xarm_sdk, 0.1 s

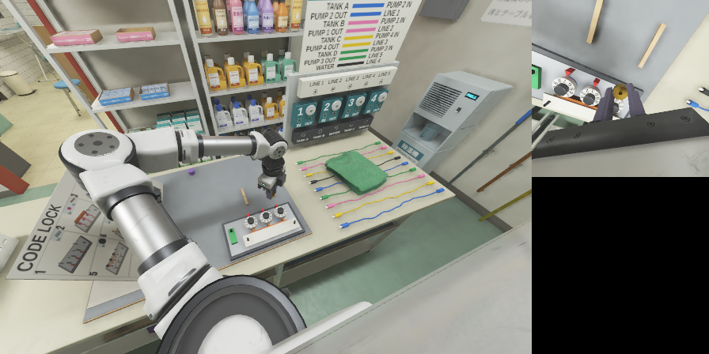R 620 -195 101, 1 0 -100, 62 -79 0, 23. Base. Camera 244 -29 630, 64 -24 -73, -36 -93 0
arm.set_servo_cartesian([619.9, -195.2, 101.2, 179.9, -0.3, 38.1])
arm.set_gripper_position(179)
base.move(0.0, 0.0, 0.0)

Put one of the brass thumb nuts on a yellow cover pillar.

arm.set_servo_cartesian([582.1, -226.7, 101.2, 179.9, -0.3, 43.6])
arm.set_gripper_position(117)
base.move(-0.1, -0.1, 0.0)
